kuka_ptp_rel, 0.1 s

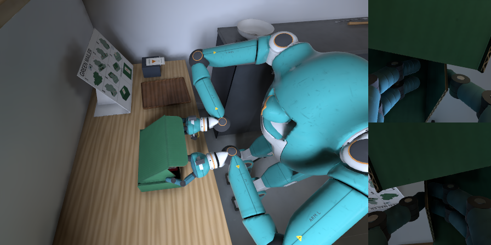R joints 93 39 -101 118 -11 -110 38, 553 -85 911, 99 -13 -10, 15 97 21, 0, tips 0 -9 144, 12 5 146, -12 6 145. L joints 63 43 -69 121 -31 -93 11, 559 119 909, 99 11 -11, -13 97 -19, 23, tips 0 21 146, 12 -19 146, -12 -19 147. Torso joints 430. Base. Camera 532 352 1508, -8 -60 -80, -99 14 0

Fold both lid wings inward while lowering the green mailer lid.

L: PTP_REL {A1 -0.44, A2 -0.13, A3 -0.28, A4 1.08, A5 -0.63, A6 -1.00, A7 -0.39}
L: GRIP(21.1)
